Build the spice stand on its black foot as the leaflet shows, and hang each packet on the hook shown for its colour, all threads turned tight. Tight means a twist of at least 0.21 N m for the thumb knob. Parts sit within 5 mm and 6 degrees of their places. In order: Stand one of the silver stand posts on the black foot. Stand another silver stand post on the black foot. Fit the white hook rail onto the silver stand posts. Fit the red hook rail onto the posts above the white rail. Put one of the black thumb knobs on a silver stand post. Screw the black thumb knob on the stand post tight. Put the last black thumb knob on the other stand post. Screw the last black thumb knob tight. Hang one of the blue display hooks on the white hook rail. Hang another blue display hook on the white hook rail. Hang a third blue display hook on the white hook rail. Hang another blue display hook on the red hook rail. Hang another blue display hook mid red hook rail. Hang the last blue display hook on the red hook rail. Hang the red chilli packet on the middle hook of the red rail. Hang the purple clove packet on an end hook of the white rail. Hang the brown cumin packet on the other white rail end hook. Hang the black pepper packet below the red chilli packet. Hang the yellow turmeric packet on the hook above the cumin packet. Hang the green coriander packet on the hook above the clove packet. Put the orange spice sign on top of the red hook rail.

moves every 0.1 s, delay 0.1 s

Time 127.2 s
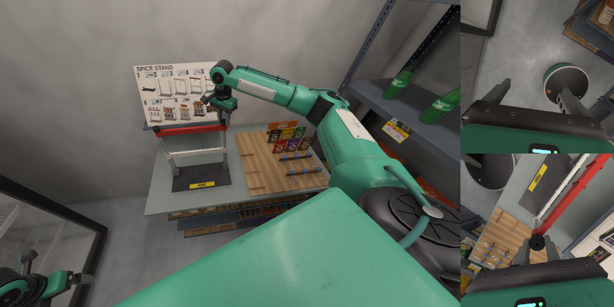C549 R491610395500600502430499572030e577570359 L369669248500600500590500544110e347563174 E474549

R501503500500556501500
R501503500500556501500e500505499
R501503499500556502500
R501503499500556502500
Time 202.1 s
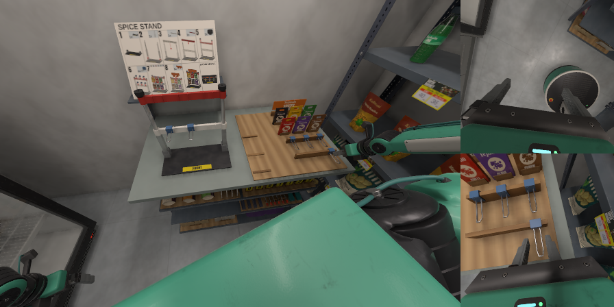C549 R630641376492585552599499516034e646526284 L368669249500600500590500544110e346563174 E474549

R500518510501500500500
R500515508
R499512506
R499506504
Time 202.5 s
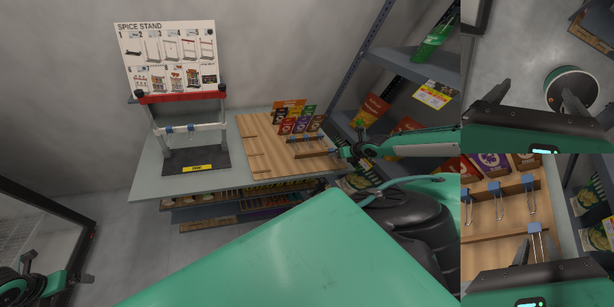C549 R630649380492584553599499516034e647533289 L368669249500600499590500544110e346563174 E474549

hold
hold
R500499498500500500466
hold
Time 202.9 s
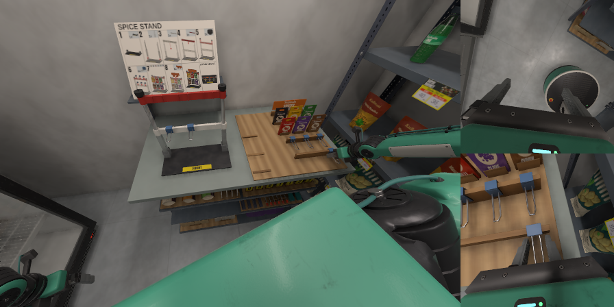C549 R630651381492584553599499516030e647535290 L368669249500600499590500544110e346563174 E474549

R501499499
hold
hold
hold
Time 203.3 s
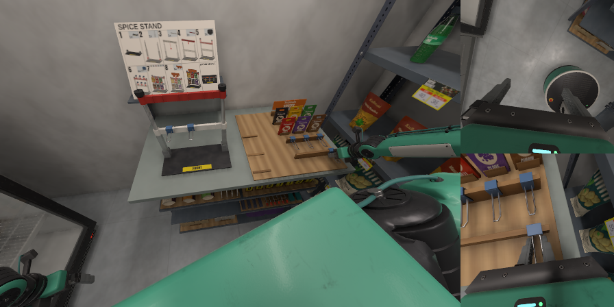C549 R630651381492584553599499516019e647535290 L368669249500600499590500544110e346563174 E474549

R500491499
R500483498
R499476498
R499473497
